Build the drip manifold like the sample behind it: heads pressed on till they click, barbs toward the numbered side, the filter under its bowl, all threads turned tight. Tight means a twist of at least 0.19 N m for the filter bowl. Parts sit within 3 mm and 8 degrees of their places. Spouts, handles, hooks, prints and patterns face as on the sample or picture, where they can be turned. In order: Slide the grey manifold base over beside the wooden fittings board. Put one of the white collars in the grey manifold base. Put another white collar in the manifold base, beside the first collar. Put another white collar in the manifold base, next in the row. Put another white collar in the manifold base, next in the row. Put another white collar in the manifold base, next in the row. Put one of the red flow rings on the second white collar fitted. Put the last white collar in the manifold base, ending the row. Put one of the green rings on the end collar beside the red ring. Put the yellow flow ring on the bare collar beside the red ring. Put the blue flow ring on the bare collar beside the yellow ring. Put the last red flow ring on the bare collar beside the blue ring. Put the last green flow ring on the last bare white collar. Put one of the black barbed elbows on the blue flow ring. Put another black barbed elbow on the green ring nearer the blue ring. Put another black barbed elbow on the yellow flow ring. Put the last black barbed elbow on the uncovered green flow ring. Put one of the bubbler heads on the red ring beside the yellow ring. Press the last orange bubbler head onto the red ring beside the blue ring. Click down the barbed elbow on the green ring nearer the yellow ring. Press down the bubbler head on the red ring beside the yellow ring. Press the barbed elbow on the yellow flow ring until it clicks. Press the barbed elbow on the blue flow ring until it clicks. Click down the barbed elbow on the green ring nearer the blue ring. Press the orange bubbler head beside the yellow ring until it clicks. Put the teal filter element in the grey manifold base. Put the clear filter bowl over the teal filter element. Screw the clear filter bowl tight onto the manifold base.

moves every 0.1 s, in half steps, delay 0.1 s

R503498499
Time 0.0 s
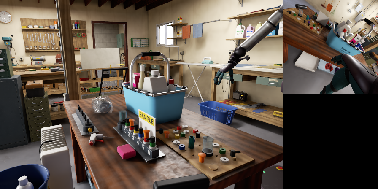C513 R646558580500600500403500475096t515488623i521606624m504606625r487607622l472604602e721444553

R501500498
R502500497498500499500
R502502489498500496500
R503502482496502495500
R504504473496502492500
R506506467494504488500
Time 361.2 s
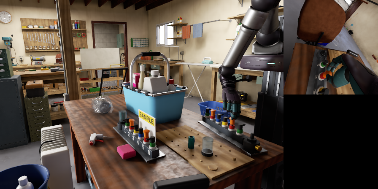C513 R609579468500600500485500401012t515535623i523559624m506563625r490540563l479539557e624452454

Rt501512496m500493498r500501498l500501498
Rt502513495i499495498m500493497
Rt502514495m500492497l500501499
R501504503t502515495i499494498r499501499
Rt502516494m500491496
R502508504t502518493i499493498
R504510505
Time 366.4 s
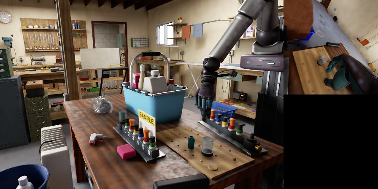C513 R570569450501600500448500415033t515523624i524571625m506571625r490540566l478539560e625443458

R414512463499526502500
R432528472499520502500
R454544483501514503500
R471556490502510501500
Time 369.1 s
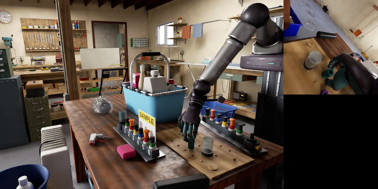C513 R553594442500600500433500425033t515523624i524571625m506571625r490540566l478539560e616469455

Rt500505500i500494500m500495500
Rt500505500i500494500m500495500
Rt500504500i500494500m500495500
Rt500501500i500499500m500499500
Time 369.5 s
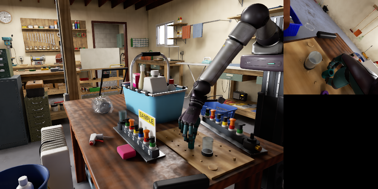C513 R553594442500600500433500425022t515528625i524564626m506565625r490540566l478539560e616469455

Rt500506498i499498499m500499499r500500499l501500499
Rt501511497i499496498m500497498r500500497l501500497
R501494503t501512497i499494498m500495498
R501486503r500500497l501500497
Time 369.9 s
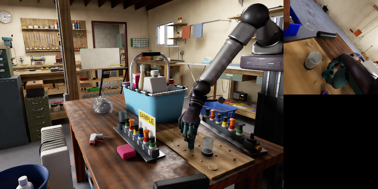C513 R553594442500600500433500426020t515529624i524563626m506564625r490540565l479539559e616469455

R503468502t501511497i499494498m500494498r500500497
R511448502500498500500r500500497l500500498
R523426501500492500500r500500497l500500498e522434500
R543410501500484500500e534418499
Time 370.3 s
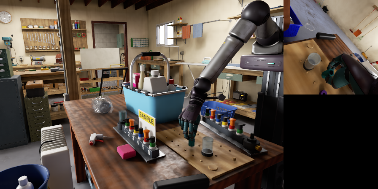C513 R553590442500600500433500425019t515530624i524563625m506564625r490540561l479539555e617465456

R569408499500474500500r500501497l500501498e543412501
R594414497498466499500e550414501
R612428497499460497500e553422500
R623442498501454498500r500501499l500501498e554434499
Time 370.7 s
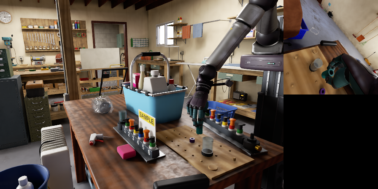C513 R563575442499600500444500417019t515530624i524563625m506564625r490540558l479540553e624451455

R632462496501452498500e551450496
R633476497500452500500e549462492
R633488497498452499500r499501499l500501499e546474490
R630494495498452499500e544482489
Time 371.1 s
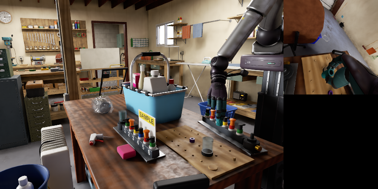C513 R582568441499600500464500407019t515530624i524563625m506564625r490541557l478541551e633440455

R624498496499454497500e542486488
R613500495501458498500
R593500499501466498500
R575500501500472500500
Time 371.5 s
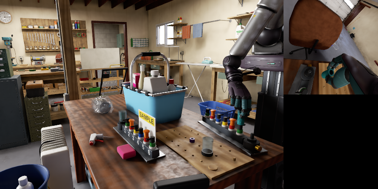C513 R606567440500600500494500400019t515530624i524563625m506564625r490542556l478542551e641437453

R552500502498480499500
R533500501498488499500
R517506500
R509512501
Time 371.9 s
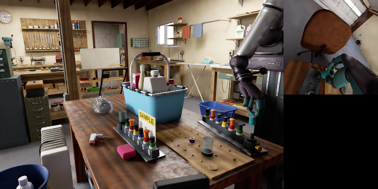C513 R616567439500600500508500400019t515530624i524563625m506564625r490542556l478542551e644436452

R503518502
R501520503
R501518503500500500500
hold
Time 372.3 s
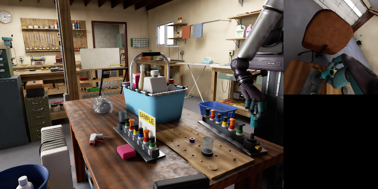C513 R617569439500600500509500400019t515530624i524563625m506564625r490542556l478542551e644439451

R501506503
hold
hold
R501498503
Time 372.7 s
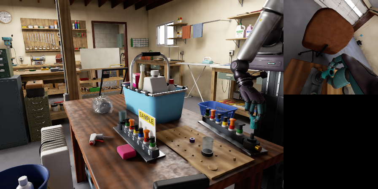C513 R617572439500600500509500400019t515530624i524563625m506564625r490542556l478542551e643440450

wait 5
R501506503
R501516503499500502500
R501524503
R501528503498500503500
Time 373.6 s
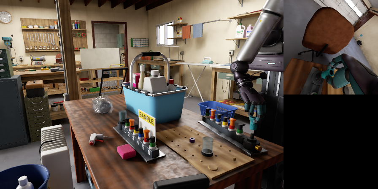C513 R617573439500600500509500400019t515530624i524563625m506564625r490542556l478542551e642441449

R501524503
R501520503e500524486
R501518503
R501518503
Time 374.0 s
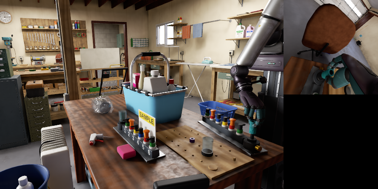C513 R617577439499600499509499400019t515530624i524563625m506564625r490542556l478542551e641446448

R501524503
R501526503
R501526503
R501520503
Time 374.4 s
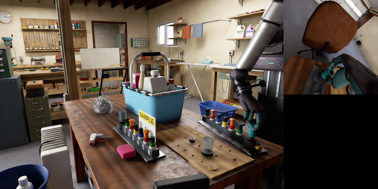C513 R617582439499600499509499400019t515530624i524563625m506564625r490542556l478542551e640450446

hold
R502504501
hold
hold
R501500503t500506499i500497500m500497499r500501500
